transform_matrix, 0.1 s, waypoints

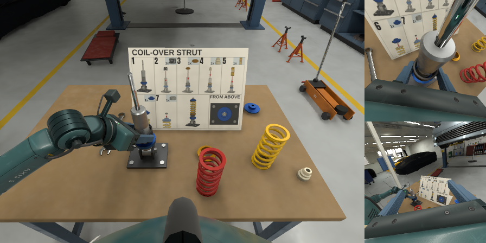R 252 -332 479, 77 64 -7, 64 -77 2, 110. L 459 120 126, 56 -47 -68, -64 -76 0, 56. Base. Head 0 45. Camera 111 0 522, 71 0 -71, 0 -100 0
right matrix: 0.041 0.640 0.767 0.252 0.060 -0.768 0.637 -0.332 0.997 0.020 -0.070 0.479; gripper: 0.110
left matrix: 0.521 -0.644 0.560 0.459 -0.442 -0.765 -0.469 0.120 0.730 -0.003 -0.683 0.126; gripper: 0.056
base: 0.000 0.000 0.000
head: 0.002 0.785

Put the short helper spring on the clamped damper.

left matrix: 0.528 -0.633 0.566 0.459 -0.436 -0.774 -0.459 0.120 0.729 -0.005 -0.685 0.115; gripper: 0.046
base: -0.001 0.000 0.000
head: 0.012 0.786
